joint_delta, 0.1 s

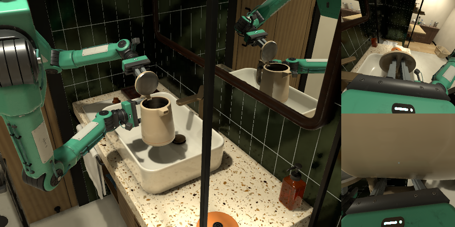R joints -2 -9 -44 82 80 38 -9, 537 118 1024, 99 12 -2, 0 -21 -98, 68. L joints 20 40 -29 107 103 -59 -62, 523 110 1168, 8 -94 -32, -100 -8 -1, 12. Torso joints 899. Base. Camera 138 -1040 1746, 33 78 -52, 91 -41 -3

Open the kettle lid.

R504506493496485510517510 L481500518494525503473488 B500500500
